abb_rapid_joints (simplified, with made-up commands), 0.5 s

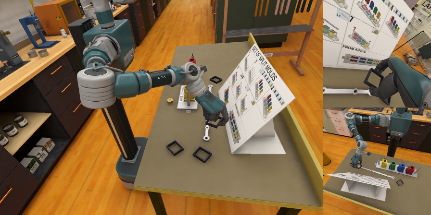R joints 105 62 -117 113 52 -67 85, 553 -266 943, 0 0 -100, 93 -38 0, 44, tips 15 18 124, 23 77 125, 6 77 125, -10 42 56, -22 42 51. Torso joints 690. Base. Camera 551 -836 1481, -27 73 -62, 96 23 -14
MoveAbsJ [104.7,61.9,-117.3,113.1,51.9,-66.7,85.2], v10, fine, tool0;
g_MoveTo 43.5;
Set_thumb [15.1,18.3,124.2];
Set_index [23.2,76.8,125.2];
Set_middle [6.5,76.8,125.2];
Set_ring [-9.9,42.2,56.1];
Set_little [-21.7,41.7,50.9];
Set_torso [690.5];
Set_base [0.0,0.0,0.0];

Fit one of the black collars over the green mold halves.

MoveAbsJ [107.3,52.6,-113.5,124.1,55.2,-75.0,92.2], v300, fine, tool0;
g_MoveTo 29.0;
Set_thumb [16.2,34.5,121.5];
Set_index [22.5,68.1,123.9];
Set_middle [6.1,69.0,123.6];
Set_ring [-10.4,41.7,56.6];
Set_little [-21.3,41.7,50.8];
Set_torso [689.3];
